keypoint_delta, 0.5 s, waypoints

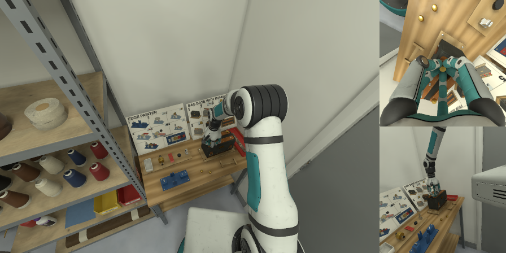R 137 786 561, 0 100 0, 4 0 100, 15, tips 0 -15 145, 14 -5 146, 9 12 146, -9 13 146, -14 -4 146. Base. Camera 953, 0 75 67, 100 0 0

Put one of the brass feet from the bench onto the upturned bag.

R501500501482500524514500475t500502499i493503496m496496497r502497498l508502495 B500500500
